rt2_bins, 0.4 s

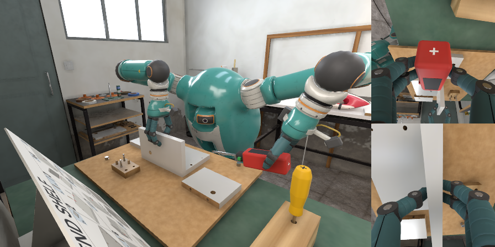R 469 69 117, 4 -2 -100, 100 2 4, 12, tips 0 -13 143, 12 16 146, -12 16 146. L 416 430 144, 0 -41 -91, 100 1 0, 35, tips 0 26 144, 12 -27 146, -12 -27 146. Base. Camera 874 567 391, -69 -64 -32, -67 74 -3

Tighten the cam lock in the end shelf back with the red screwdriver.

0 128 128 126 128 123 128 255 128 117 136 128 136 132 128 135 132 128 128 128 128 128 128 213 128 128 128 128 128 128 128 128 128 128 128 128
